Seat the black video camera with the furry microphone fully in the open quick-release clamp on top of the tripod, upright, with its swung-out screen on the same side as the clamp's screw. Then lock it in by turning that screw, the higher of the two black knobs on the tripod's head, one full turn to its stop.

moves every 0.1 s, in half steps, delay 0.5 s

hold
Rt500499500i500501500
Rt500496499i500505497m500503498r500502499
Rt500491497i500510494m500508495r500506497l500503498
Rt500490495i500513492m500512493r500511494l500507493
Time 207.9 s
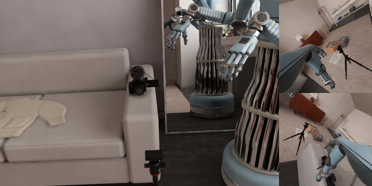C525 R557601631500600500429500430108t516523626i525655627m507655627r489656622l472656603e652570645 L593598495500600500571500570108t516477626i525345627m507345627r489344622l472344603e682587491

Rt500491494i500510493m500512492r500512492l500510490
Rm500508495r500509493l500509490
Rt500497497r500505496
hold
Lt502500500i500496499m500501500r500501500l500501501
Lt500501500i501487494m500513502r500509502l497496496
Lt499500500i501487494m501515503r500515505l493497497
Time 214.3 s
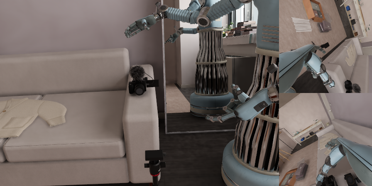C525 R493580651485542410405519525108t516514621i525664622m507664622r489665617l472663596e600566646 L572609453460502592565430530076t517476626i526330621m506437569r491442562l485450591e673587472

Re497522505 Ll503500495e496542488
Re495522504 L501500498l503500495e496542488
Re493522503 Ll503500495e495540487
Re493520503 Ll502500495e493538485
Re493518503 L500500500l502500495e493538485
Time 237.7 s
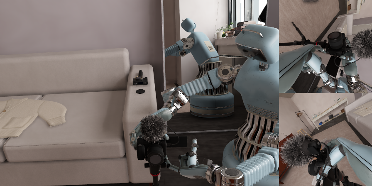C525 R503647451511538408402521497108t516523627i525646628m507650628r489652623l473646607e537655562 L534657446499464593570433475074t517476626i531334623m506437569r491442562l479442557e623652438

L496478502
L495476497
L496478495i503500500
Rt499520503i499484502r499494502 L496482495i507502502
L497486493i509504504
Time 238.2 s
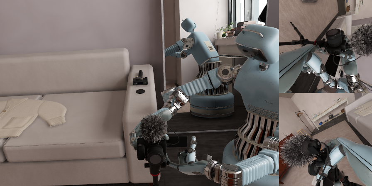C525 R503647451511538408402521497108t516523627i525646628m507650628r489652623l473646607e537655562 L534655451499465594571433476076t517476626i524330620m506437569r491442562l479442557e624657440

L500488490i509506505
L499488487i509508506
L499488484i508510506
L500488483i508510505
L501488481i508508504
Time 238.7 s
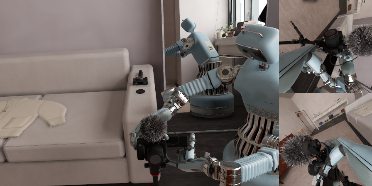C525 R503647451511538408402521497108t517523627i525646628m507650627r489652623l473646607e537655562 L533653450499464593568432475077t517476626i522327619m506437569r491442562l479442557e623654439

L501486481i509507503
L500486483i508506502
R501510506 L500490486i508506502
L501498488
L503506492i506507504
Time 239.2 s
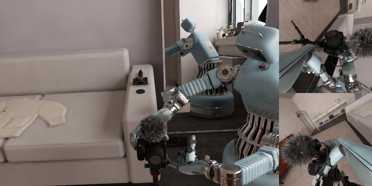C525 R503647450511538408402520497108t517523627i525646628m507650628r489652623l473646607e537655561 L533654447500464593568431473076t517476626i525330621m506437569r491442562l479442557e622650438

R501510506 L503512495i504506505
L501516498i500505505
L499510509i495502503
L498502520i491498500
L498496523i494495497
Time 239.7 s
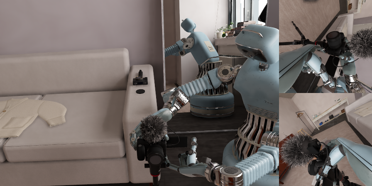C525 R503647450511538408402520497108t517523627i525646628m507650627r489652623l473646607e537655561 L534655446500464593569432474076t517476626i529331620m506437569r491442562l479442557e622650438

L496488519i499496497
R503510500 L496482509i502498497
L496478502
L497476498i501500499
L496476495i504500500
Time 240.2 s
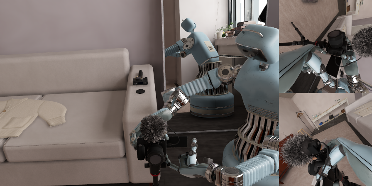C525 R503647451511538408402520497108t517523627i525646628m507650627r489652623l473646607e537655562 L534657449499465594571433476075t517476626i523332623m506437569r491442562l479442557e624656440

Li508502502
Rt497519503 L499486494i509505504
R502510501 L500488490i509508506
L499488484i508510507
L500488483i508511507
